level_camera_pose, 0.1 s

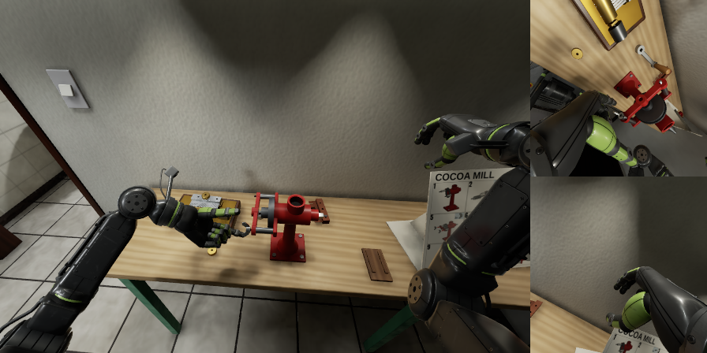R 365 256 397, 3 88 47, 6 -47 88, 46, tips 15 16 124, 24 77 126, 6 77 125, -10 40 66, -21 39 60. L -66 415 317, 100 -1 -8, -2 -99 -17, 72, tips 15 13 123, 16 -105 124, 6 -43 74, -10 -40 66, -22 -39 59. Base. Head 4 40. Camera 605, 0 64 77, 100 0 0
R591564349503588547506453588046t500500500i500500500m500500500r500500500l500500500 L484604329600499492498401483072t500500500i500500500m500500500r500500500l500500500 B500500500 E500500

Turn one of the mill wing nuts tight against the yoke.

Rt500499500l500500499 L486603331600499493497401484072m500500499
